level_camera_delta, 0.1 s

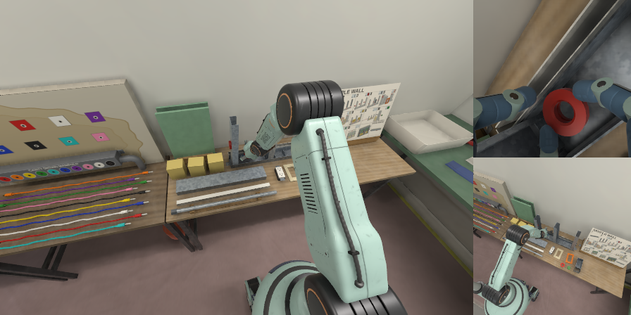R 60 696 618, -20 81 55, 27 59 -76, 41, tips 0 -24 145, 28 13 146, -27 12 146. Base. Head -12 50. Camera 759, 0 77 64, 100 0 0

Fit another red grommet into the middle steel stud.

R502473495500500500485t500500500i491498497m509499498 B500500500
